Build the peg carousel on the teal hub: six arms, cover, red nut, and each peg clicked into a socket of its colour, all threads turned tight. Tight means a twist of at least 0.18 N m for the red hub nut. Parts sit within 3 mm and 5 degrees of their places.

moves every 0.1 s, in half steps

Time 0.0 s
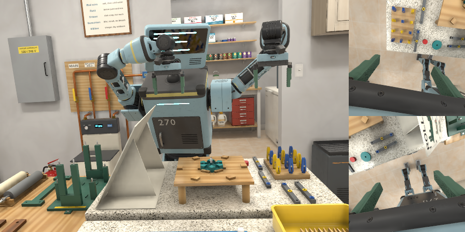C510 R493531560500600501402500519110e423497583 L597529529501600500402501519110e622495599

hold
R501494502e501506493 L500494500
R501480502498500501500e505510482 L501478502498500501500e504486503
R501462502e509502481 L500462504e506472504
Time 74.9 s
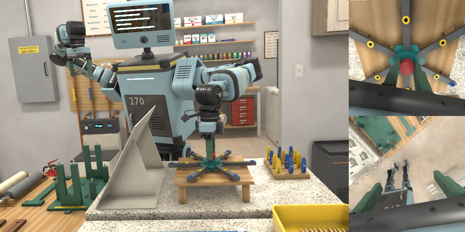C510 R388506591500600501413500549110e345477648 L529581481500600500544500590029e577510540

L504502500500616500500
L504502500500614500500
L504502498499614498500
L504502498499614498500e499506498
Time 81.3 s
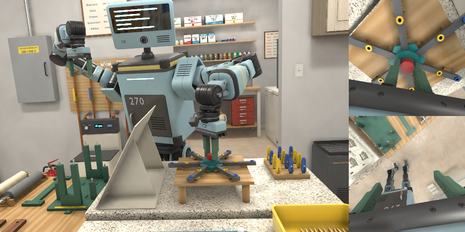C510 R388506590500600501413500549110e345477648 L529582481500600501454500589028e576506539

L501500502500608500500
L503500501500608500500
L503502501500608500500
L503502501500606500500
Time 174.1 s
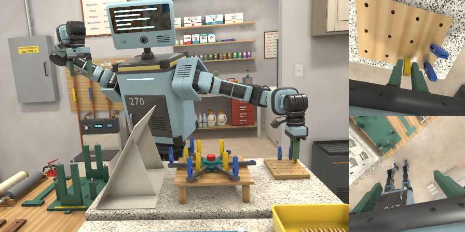C510 R389506590500600501413500549110e345477648 L615599517501600500509500600012e603545593

hold
L500496500
L496478497
L488458493
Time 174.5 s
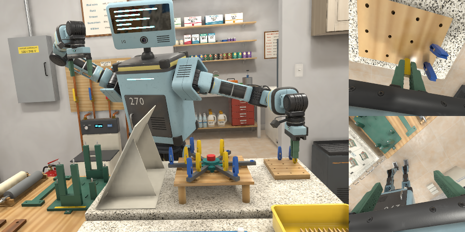C510 R389506590500600501413500549110e345477647 L615597517501600500509500600011e603545593

L458452476
L428454459
L411458447
L407464444
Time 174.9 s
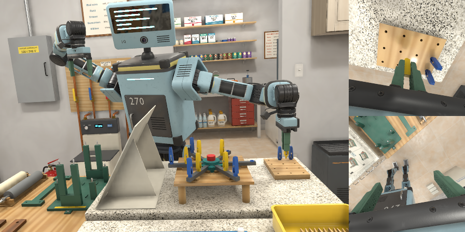C510 R389506590500600501413500549110e345477648 L601587509501600499509500600011e602542586

L404464441
L403464444500502500500e488458433
L403464444e485446430
L403466444
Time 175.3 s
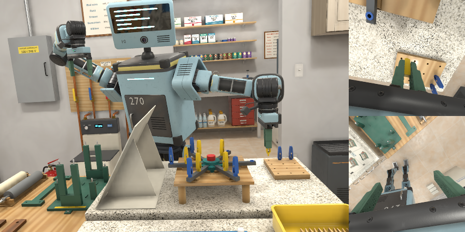C510 R389506590500600500413500549110e345477648 L580579497501600500509500600011e600533571

L403466444
L405464443
L408470446
L413480450
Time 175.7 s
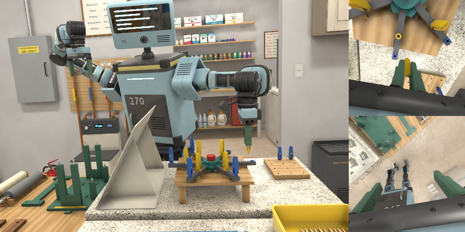C510 R389506590500600501413500549110e345477648 L559572485501600500509500600011e592520555

L436500464
L463518478
L485518492
L496506497
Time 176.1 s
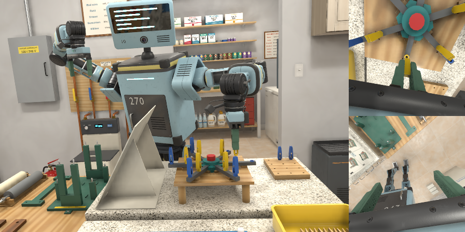C510 R389506590500600501413500549110e345477648 L549574479501600500509500600011e585514547

hold
hold
L500506500501500502500
L502514499
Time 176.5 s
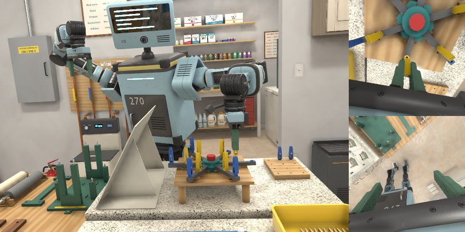C510 R389506590500600501413500549110e345477648 L549574479501600500509500600011e585514547

L503516501
L500514500
L500516500
L500518500
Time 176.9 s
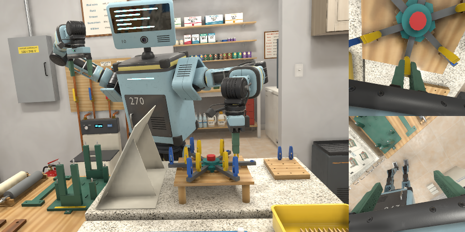C510 R389506591500600500413500549110e345477648 L550577479500600500509500600011e585514547

L500522500
L500524500
hold
L500512500
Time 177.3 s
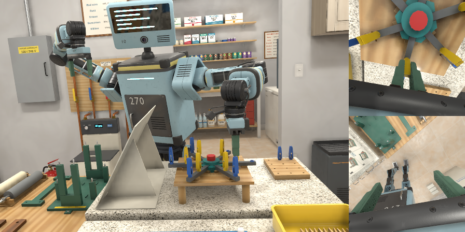C510 R389506591501600501413500549110e345477648 L550579479501600500509500600011e585514547

L500504500
L500494500
L500492500
hold
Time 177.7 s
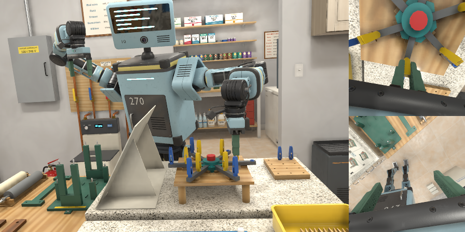C510 R389506590500600501413500549110e345477648 L550579479500600500509500600011e585515547

hold
hold
hold
L500504500
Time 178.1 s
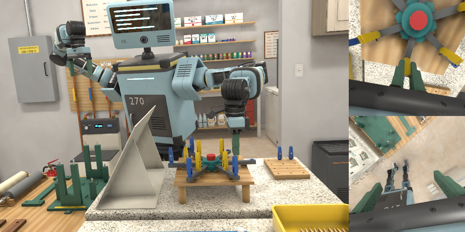C510 R389506590500600501413500549110e345477648 L550578479500600500509500600011e585514547

L500506500500500500514
L500504500
hold
L500502500
L500498500
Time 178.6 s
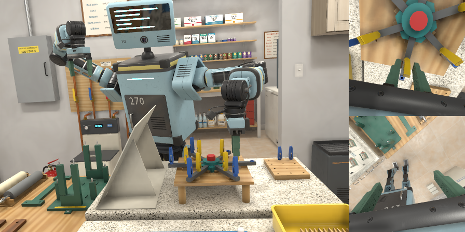C510 R389506590500600501413500549110e345477648 L550579479500600500509500600025e585514547

L500476500
L504452505
L524444522499500498503
L547452544
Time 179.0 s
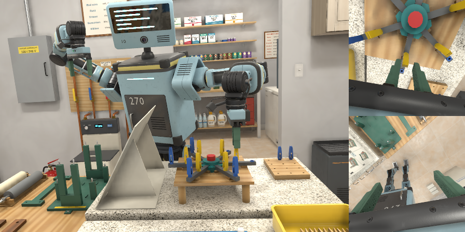C510 R388506590501600501413500549110e345477648 L551571481501600500509500600028e588515550

L570482564
L582514576e551580580
L589530582e544580588
L589532582502498499500
